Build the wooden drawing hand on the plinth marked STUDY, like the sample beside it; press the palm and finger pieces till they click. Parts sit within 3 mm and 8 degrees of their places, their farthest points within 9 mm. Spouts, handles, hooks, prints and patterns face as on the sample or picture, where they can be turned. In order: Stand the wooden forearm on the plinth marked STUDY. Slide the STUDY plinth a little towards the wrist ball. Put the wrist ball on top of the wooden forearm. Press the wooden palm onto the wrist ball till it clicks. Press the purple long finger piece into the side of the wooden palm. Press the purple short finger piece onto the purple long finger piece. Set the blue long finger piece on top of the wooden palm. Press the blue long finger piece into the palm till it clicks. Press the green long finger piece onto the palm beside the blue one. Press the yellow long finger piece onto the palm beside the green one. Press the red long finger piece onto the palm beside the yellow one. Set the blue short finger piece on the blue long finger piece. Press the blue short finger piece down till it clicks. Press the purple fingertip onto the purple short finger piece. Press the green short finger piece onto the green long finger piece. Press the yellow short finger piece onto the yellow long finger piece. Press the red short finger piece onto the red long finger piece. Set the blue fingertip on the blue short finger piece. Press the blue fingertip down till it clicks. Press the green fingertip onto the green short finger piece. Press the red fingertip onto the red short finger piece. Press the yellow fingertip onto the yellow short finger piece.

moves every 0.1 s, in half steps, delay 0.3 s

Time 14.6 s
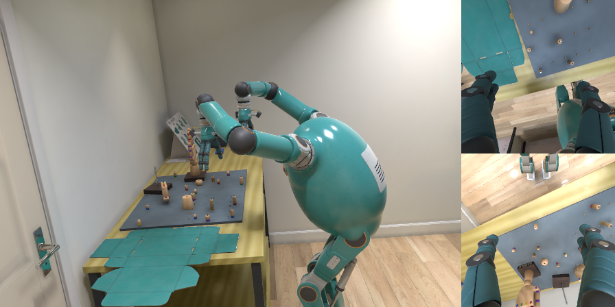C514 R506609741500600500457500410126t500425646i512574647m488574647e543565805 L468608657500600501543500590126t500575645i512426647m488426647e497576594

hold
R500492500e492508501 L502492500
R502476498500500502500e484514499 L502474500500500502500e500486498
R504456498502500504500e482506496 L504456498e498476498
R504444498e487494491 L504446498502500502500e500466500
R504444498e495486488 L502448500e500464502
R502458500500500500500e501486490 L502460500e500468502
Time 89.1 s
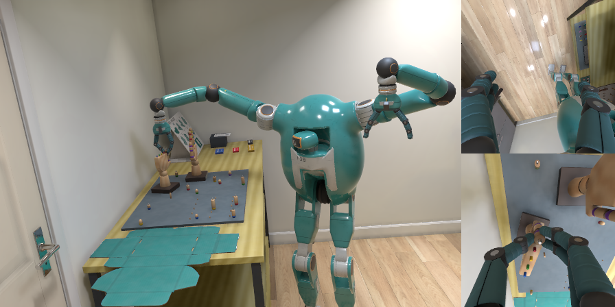C514 R401622774504600500600496498008t500487645i512510647m488513646e470559801 L628590622499600500410500545126t500575645i512426647m488426647e690564650

R500506500t500521490i500483492m500484493
R498510499
R498510499
R498514499t500522488i500481491m500482492
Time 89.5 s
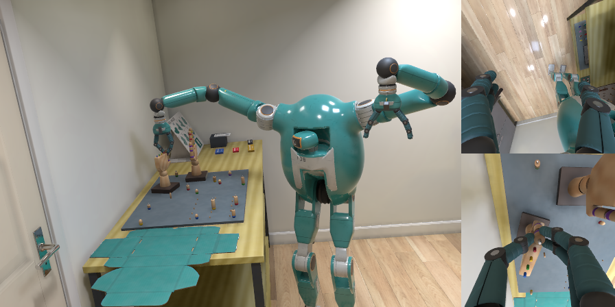C514 R401622774504600500600496498006t500487645i512510646m488512646e469559801 L628590622499600500410500545126t500575645i512426647m488426647e690564650

R498518499t500525486i500479490m500480491
R498518499t500527484i500477488m500478489
R498520499
hold
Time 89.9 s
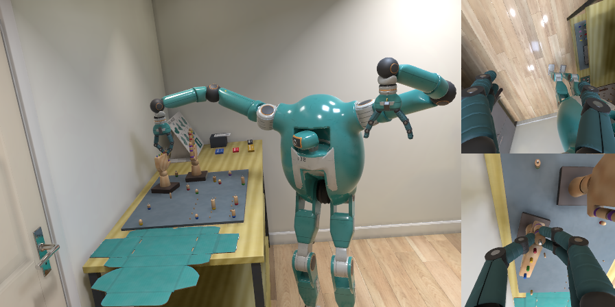C514 R401623774503600500600497498005t500488644i512509646m488512646e469559800 L628590622499600500410499545126t500575645i512426647m488426647e690564650

Rt500527484i500478489
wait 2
R499508497
R500500500t500521489i500485493m500482493
R500498500t500507497i500495498m500494498
Rt500499500i500501500m500501500
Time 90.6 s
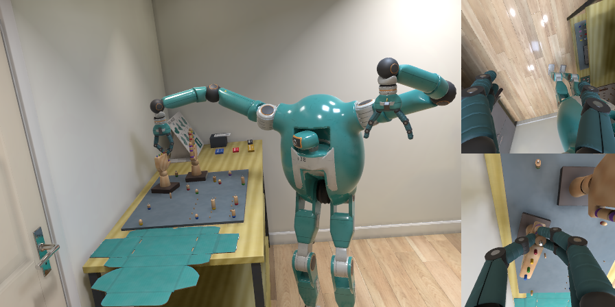C514 R401623774503600500600497498003t500489644i512507645m488513645e469559800 L628590622499600500410499545126t500575645i512426647m488426647e690564650

Rt500498500i500502500m500502500
Rt500497500i500503500m500502500
R501500498t500497500i500504500m500502500
hold
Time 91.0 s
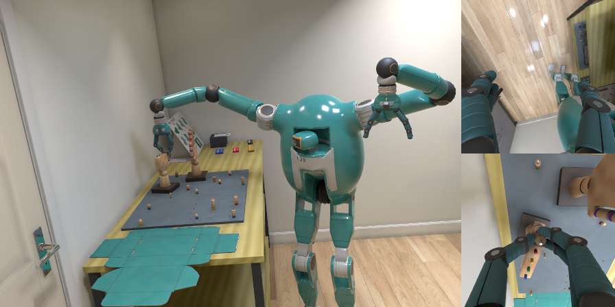C514 R401623774504600500600496498007t500487644i512508646m488515646e469559800 L628590623499600500410500545126t500575645i512426647m488426647e690564650

Ri500503499m500502499
Rm500499499
hold
Rm500499500
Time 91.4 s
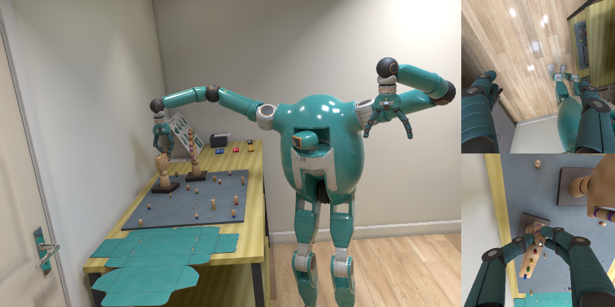C514 R401623774504600500600496498014t500484644i512513646m488517646e469559800 L628590622499600500410500545126t500575645i512426647m488426647e690564650

Ri500499500
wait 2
R501478496t500498500i500505501m500502500
R506456487t500496501m500502501
R523454463i500506501m500502501
R541464438t500497501m500502501
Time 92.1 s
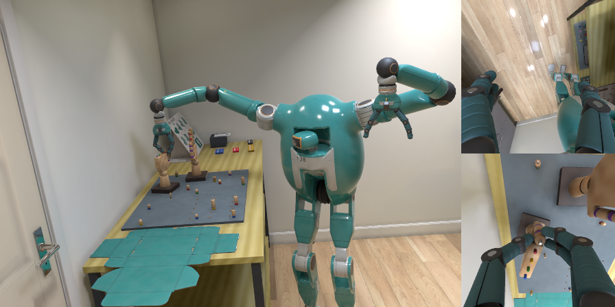C514 R401621774504600500600496498014t500484644i512514645m488517645e469559800 L628590623500600500410500545126t500575645i512426647m488426647e690564650

R551482422499498502500i500502501
R556498413
R558512412500498500500t500499500
R557518409
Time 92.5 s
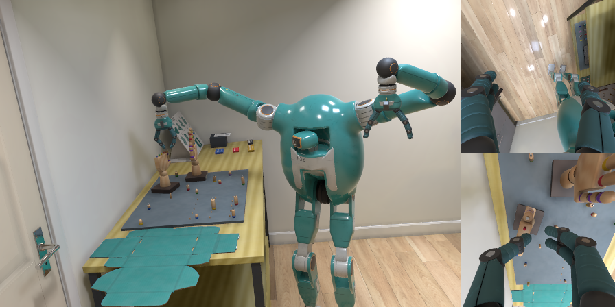C514 R409613762503600500600497498022t500480645i512519646m488519646e471557802 L628590622500600500410500545126t500575645i512426647m488426647e690564650

R556522411498498499500
R556524413
R556526413497498501500
R556528413499496502500
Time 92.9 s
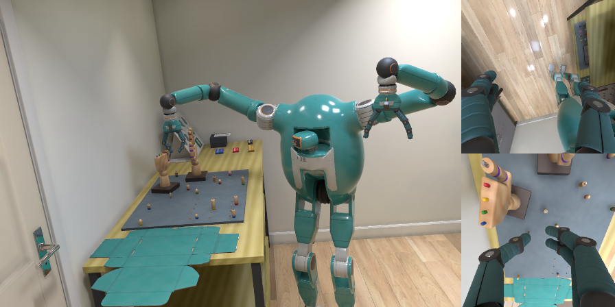C514 R421616743503600501600497500023t500479645i512519647m488519646e470558800 L628590622500600500410500545126t500575645i512426647m488426647e690564650

R556528413
R556530413498498499500
R556532413498498499500
R555532415
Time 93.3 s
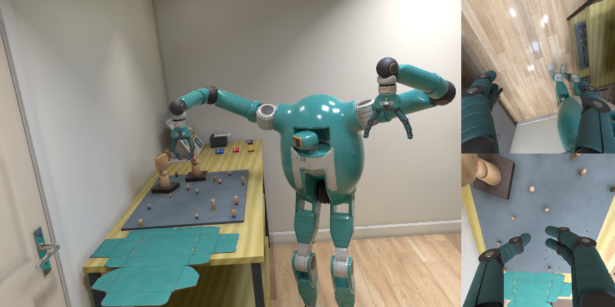C514 R434622725502600501600498502023t500479645i512519647m488519646e464562793 L628590623500600500410500545126t500575645i512426647m488426647e690564650

R555534415500496500500
R555534415
R555536415497498501500e478536426
R554534417497498501500e483534423
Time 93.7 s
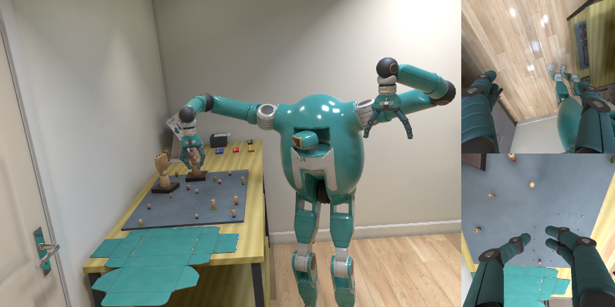C514 R446629707502600501600498504023t500479645i512519647m488519647e457570781 L628590623500600500410500545126t500575645i512426647m488426647e690564650

R554534417e487536416
R554538417500498500500e492538413
R553536416499498502500e499536413
R554538417e506536411
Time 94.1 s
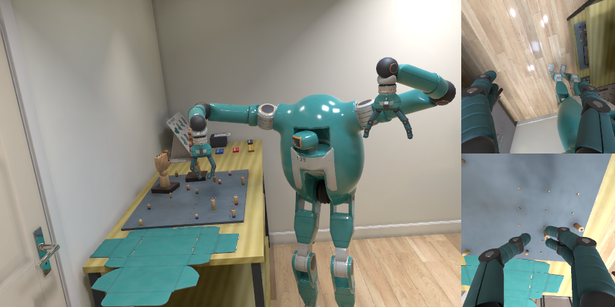C514 R458636689501600500600499505023t500479645i512519647m488519647e453578763 L628590622500600500410500545126t500575645i512426647m488426647e690564650

R554540417498498499500
R554536417498496499500
R553538421
R549536426
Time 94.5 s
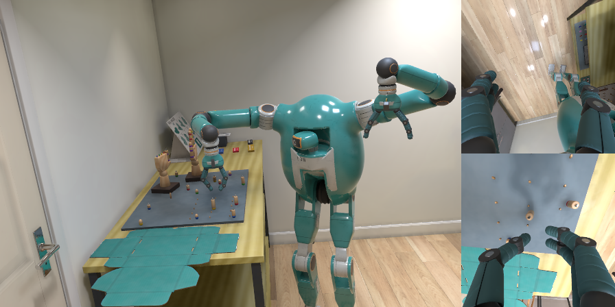C514 R470644670500600500600500506023t500479645i512519647m488519647e454586744 L628590623500600500410500545126t500575645i512426647m488426647e690564650

R538528443497500501500
R525518462
R513508481
hold
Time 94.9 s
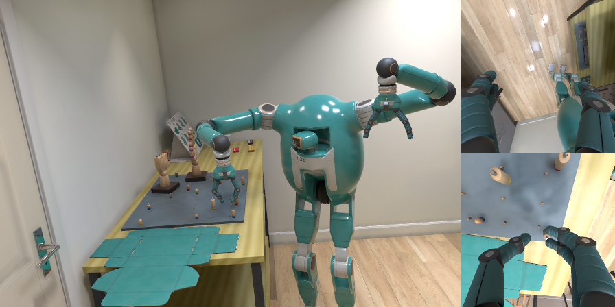C514 R480652655500600500600500508023t500479645i512519647m488519647e460593728 L628590622500600500410500545126t500575645i512426647m488426647e690564650

R500502500
hold
R500500500
hold
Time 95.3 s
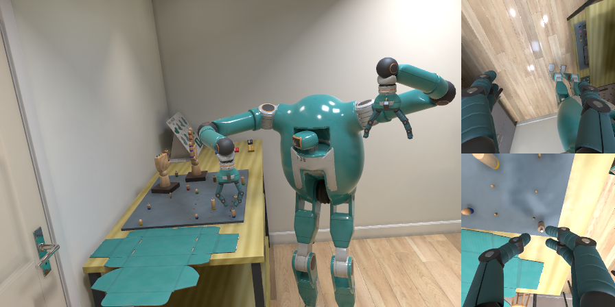C514 R482653653500600500600500508023t500479645i512519647m488519647e461594725 L628590623499600500410500545126t500575645i512426647m488426647e690564650

R502506501
R503520503
R505532504
R503534503
R502528501
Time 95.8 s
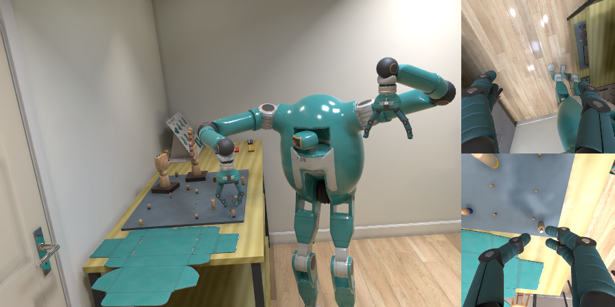C514 R482655653500600500600500508023t500479645i512519647m488519647e461594725 L628590622499600500410500545126t500575645i512426647m488426647e690564650

R500522500
R500514500
R500506500
hold
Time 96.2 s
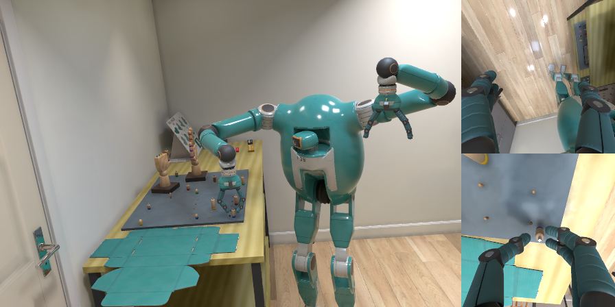C514 R483661653500600500600500508023t500479645i512519647m488519647e461598725 L628590622499600500410500545126t500575645i512426647m488426647e690564650

Rt500504500i500496500m500496500
Ri500495500m500495500
Rt500504500i500495500m500495500
Rt500505500i500495500m500495500
Ri500495500m500495500
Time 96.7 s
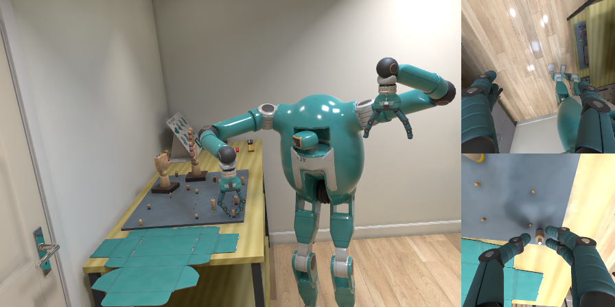C514 R483662653500600500600500508020t500481645i512518647m488518647e461598726 L628590622499600500410500545126t500575645i512426647m488426647e690564650

Rt500504500i500495500m500495500
Rt500501500i500498500m500499500
Rt500505498i500496498m500497498
Rt500508497i500495498m500495498
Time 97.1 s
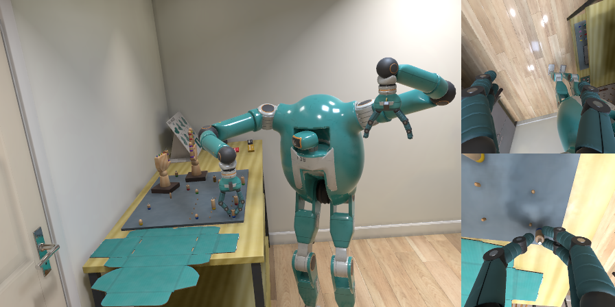C514 R483662653500600500600500508009t500486645i512512647m488512647e461598726 L628590622499600500410500545126t500575645i512426647m488426647e690564650

Rt500508497i500494498m500494498
Ri500494498
Rt500507497i500493497
hold
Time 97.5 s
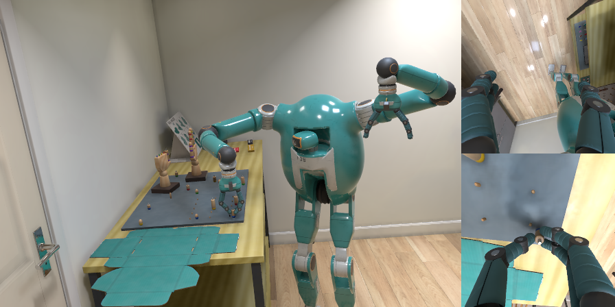C514 R483662653500600500600500508005t500488645i512510646m488510646e461598726 L628590622499600500410500545126t500575645i512426647m488426647e690564650

hold
R491480508
R481458519e487470521
R461446542e477460545
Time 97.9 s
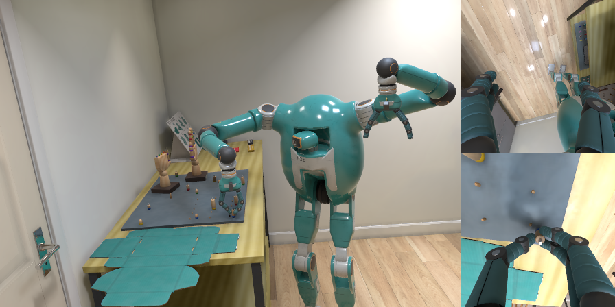C514 R483661653500600500600500508004t500489645i512510646m488509646e461598726 L628590622499600500410500545126t500575645i512426647m488426647e690564650

R443448566502502501500e471462568
R431450576502504501500e473462582
R430454578501504498500
R430458578501504498500
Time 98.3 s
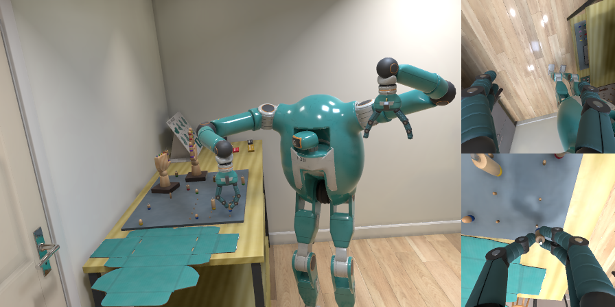C514 R477653659500600499600500507004t500489645i512510646m488509646e457591735 L628590622499600500410500545126t500575645i512426647m488426647e690564650

R428462578502504501500
R428460578502506501500
R428460580502506501500
R428462580500504500500
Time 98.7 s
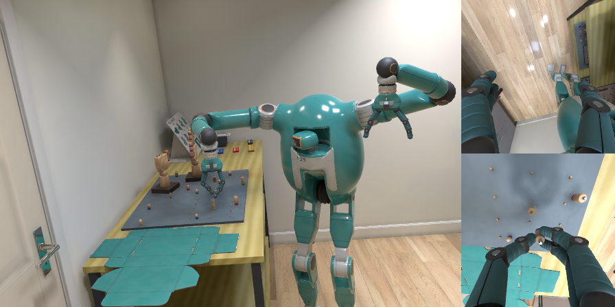C514 R461643676500600500600500504004t500489645i512510646m488509646e453583753 L628590623499600500410500545126t500575645i512426647m488426647e690564650

R428464580500504500500
R428462580502506501500
R428464578502506501500
R428464580502506501500
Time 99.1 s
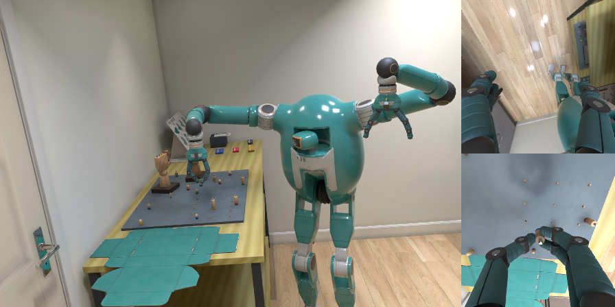C514 R446635693500600499600500501004t500489645i512510646m488509646e454576770 L628590622499600500410500545126t500575645i512426647m488426647e690564650

R428464580502506501500
R428464580502506501500
R428466580500504500500
R428466580500504500500
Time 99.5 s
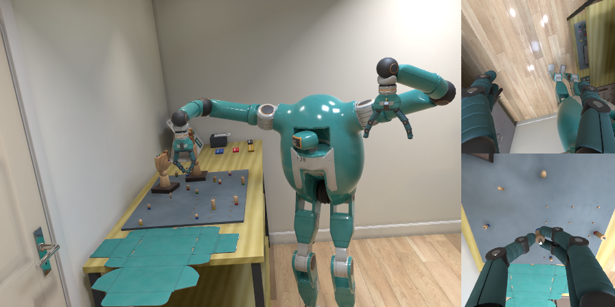C514 R430627710500600500600500496004t500489645i512510646m488509646e457570781 L628590622499600500410500545126t500575645i512426647m488426647e690564650

R427466581502506501500
R428466580
R428466580502504501500
R431468576
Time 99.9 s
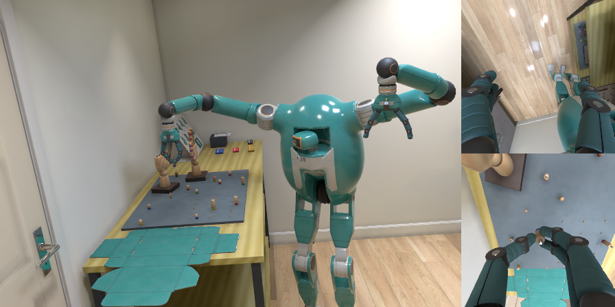C514 R414620727500600500600500493004t500489645i512510646m488509646e460566787 L628590622499600500410500545126t500575645i512426647m488426647e690564650

R435470571502504501500
R448476557
R464484539
R481492521
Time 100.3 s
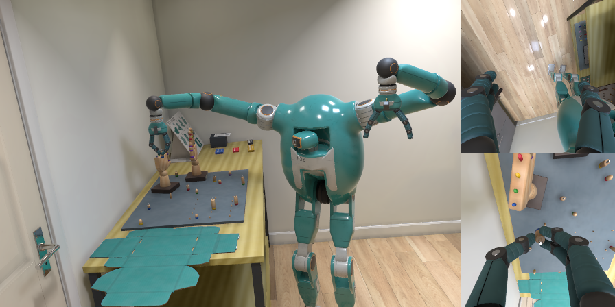C514 R399613744500600500600500490004t500489645i512510646m488509646e459567785 L628590622499600500410500545126t500575645i512426647m488426647e690564650

hold
hold
hold
R502506507499500497500
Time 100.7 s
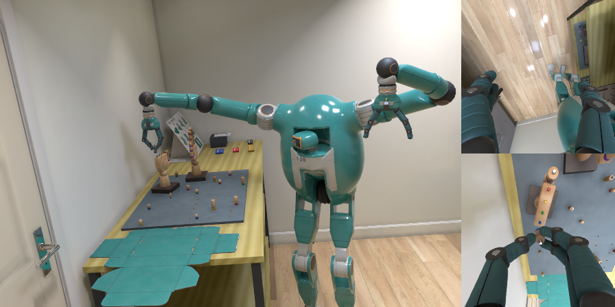C514 R392610751500600501599500489004t500489645i512510646m488509646e458569782 L628590622499600500410500545126t500575645i512426647m488426647e690564650

R504514514497500495500
R505516512496500494500
R502518507496502494500
R499516502
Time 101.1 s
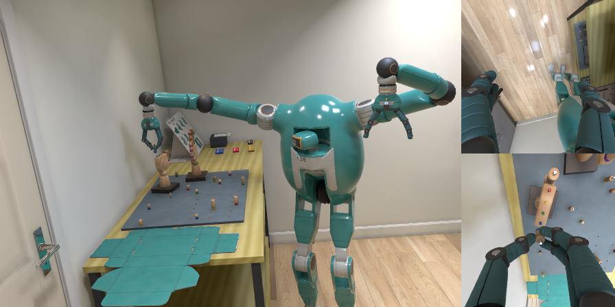C514 R392611752501600500599499489004t500489645i512510646m488509646e458569783 L628590622499600500410500545126t500575645i512426647m488426647e690564650

R500514500501500498500
R501510498
R501508498
R500504500
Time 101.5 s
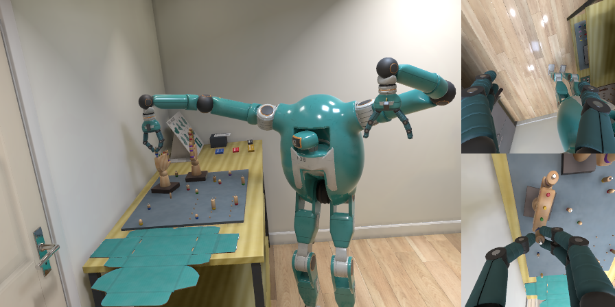C514 R393614753504600498599496489004t500489645i512510646m488509646e458569784 L628590622499600500410500545126t500575645i512426647m488426647e690564650

hold
hold
Rt500503499i500496499m500498500
Rt500499500i500499500m500499500
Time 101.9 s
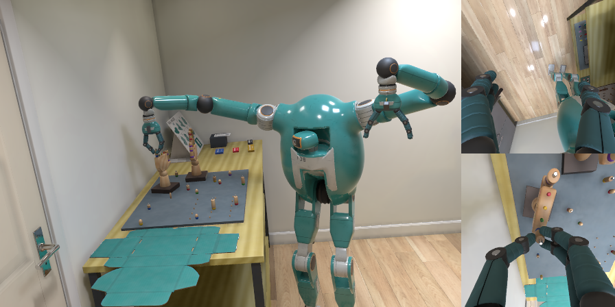C514 R393616753505600498599495489004t500489645i512510646m488509646e458569784 L628590623499600500410500545126t500575645i512426647m488426647e690564650

Rt500498500i500502500m500501500
Rt500497500i500503500m500503500
Rt500497500i500504500m500505500
Rt500494500i500508500m500509500
Rm500508500
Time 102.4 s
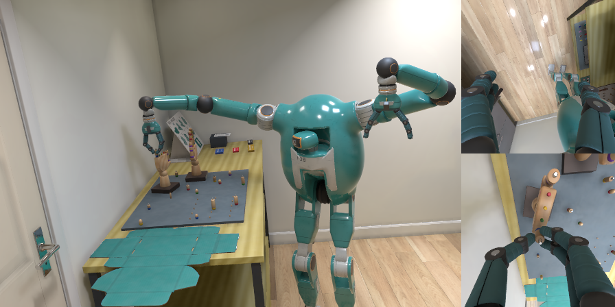C514 R393616753505600498599495489007t500487645i512511647m488510646e458569784 L628590622499600500410500545126t500575645i512426647m488426647e690564650

Rt500496500
hold
Rt500498500
R500506500t500491500i500508500m500508500
